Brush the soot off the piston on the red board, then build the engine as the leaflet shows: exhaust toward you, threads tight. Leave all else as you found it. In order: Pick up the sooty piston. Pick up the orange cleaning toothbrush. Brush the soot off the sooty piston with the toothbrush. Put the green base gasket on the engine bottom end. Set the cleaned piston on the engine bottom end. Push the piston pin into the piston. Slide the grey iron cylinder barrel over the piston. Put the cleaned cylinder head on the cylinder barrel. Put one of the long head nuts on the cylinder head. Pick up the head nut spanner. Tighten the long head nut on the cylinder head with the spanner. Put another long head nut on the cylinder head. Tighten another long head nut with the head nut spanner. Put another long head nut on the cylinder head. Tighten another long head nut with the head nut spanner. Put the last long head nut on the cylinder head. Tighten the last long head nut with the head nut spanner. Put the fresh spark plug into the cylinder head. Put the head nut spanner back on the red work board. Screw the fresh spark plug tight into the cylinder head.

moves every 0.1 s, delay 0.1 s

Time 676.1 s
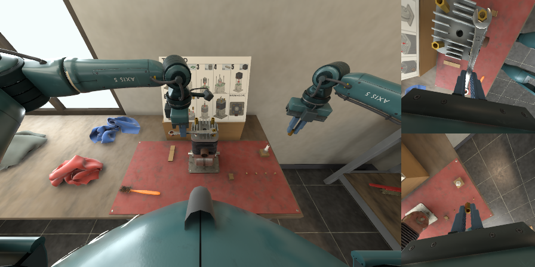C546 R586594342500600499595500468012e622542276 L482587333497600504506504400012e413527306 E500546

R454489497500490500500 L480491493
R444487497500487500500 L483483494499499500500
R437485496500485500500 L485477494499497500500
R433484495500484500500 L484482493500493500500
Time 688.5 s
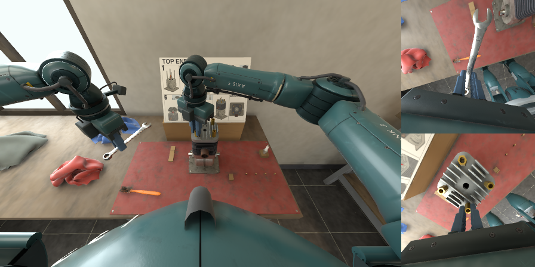C546 R495588335500600499573499432012e566540312 L439580312500600500586501448012e375529273 E500546

R500500500500557501500e500507500
R500500500500557501500
R500500500500557501500
R500500500500558501500
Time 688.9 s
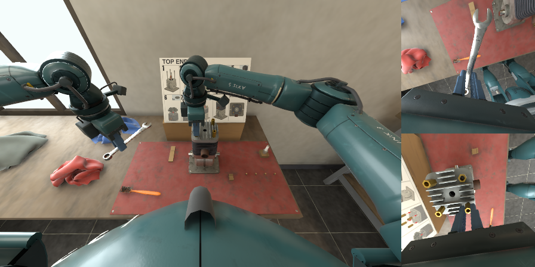C546 R495589335500600500498500400012e566542312 L439580312500600500586501448012e375529273 E500546

R500500500500558501500
R500500500500557501500
R500500500500557501500
R500500500500558501500
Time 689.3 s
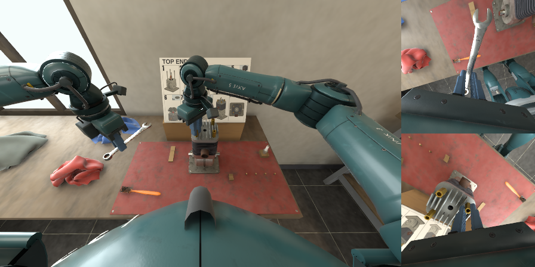C546 R495589336500600500425500434012e566543312 L439580312500600500586501448012e375529273 E500546

R500500500500557501500
R500500500500558501500
R499500499500557501500
R499500499500558501500
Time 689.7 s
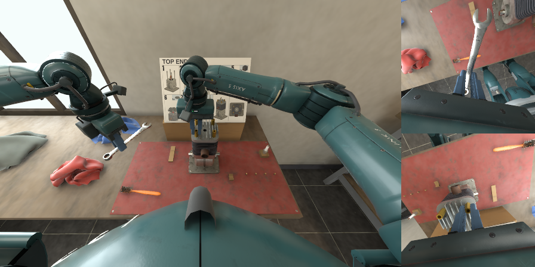C546 R495589336500600501401500512012e566544312 L439580312500600500586501448012e375529273 E500546

R499500499500557501500
R499500500500557501500
R499500500500558501500
R499500500500554501500
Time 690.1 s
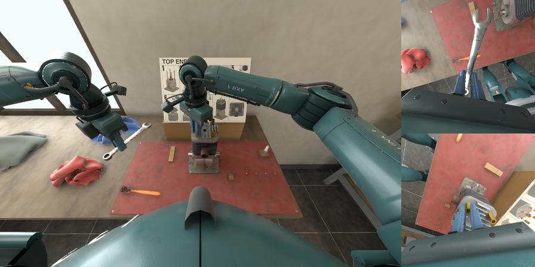C546 R495589336501600501442500582012e565544312 L439580312500600500586501448012e375529273 E500546

R499500500500547501500
R499500500500533501500
R499500500500516501500
hold
